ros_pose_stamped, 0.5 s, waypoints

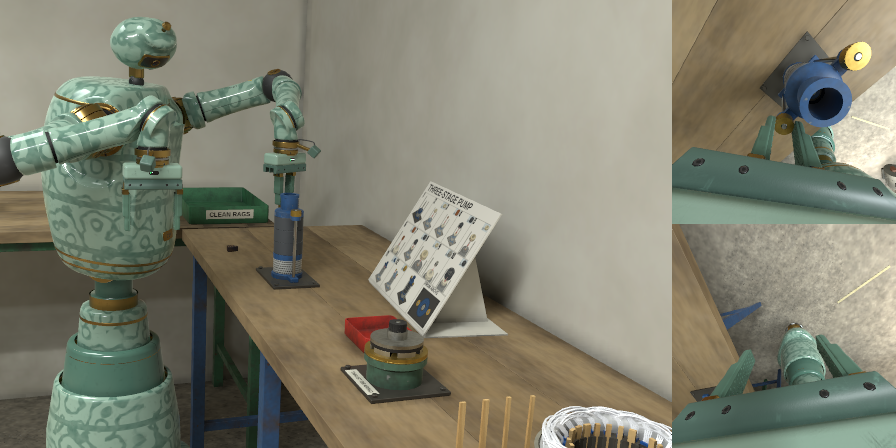R 293 -431 1067, 0 -1 -100, -86 -50 0, 86. L 438 68 1047, 0 -1 -100, -50 -87 1, 25. Base. Camera 926 -1900 1412, -17 96 -20, 98 18 5
right_pose: {position: {x: 0.2934, y: -0.4306, z: 1.0672}, orientation: {x: 0.867, y: -0.498, z: 0.002, w: 0.003}}
right_gripper: {position: 0.0860}
left_pose: {position: {x: 0.4384, y: 0.0678, z: 1.0466}, orientation: {x: 0.966, y: -0.258, z: -0.001, w: 0.004}}
left_gripper: {position: 0.0247}
base: {forward: 0.0000, left: 0.0000, turn_left: 0.000}

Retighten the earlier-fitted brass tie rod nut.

right_pose: {position: {x: 0.2933, y: -0.4307, z: 1.0671}, orientation: {x: 0.867, y: -0.498, z: 0.002, w: 0.003}}
left_pose: {position: {x: 0.4380, y: 0.0680, z: 1.0469}, orientation: {x: 0.966, y: -0.258, z: -0.001, w: 0.004}}
left_gripper: {position: 0.0397}
base: {forward: 0.0000, left: -0.0001, turn_left: 0.000}
